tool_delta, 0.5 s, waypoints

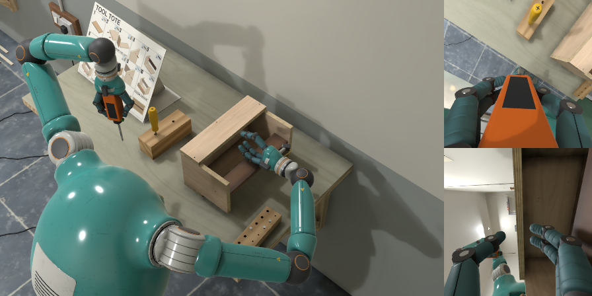R 31 1429 1267, -73 -1 68, 0 100 1, 40, tips 0 -29 145, 12 28 146, -12 28 147. L -359 1269 1254, 0 100 -1, 97 0 -24, 35, tips 0 26 144, 12 -26 146, -12 -26 146. Base. Camera 1605, -2 76 65, 100 3 0

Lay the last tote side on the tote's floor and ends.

R497507573501499499501t500501500i500500500m500500500 L500500499500500500485t500464483i500527491m500530488 B500500500
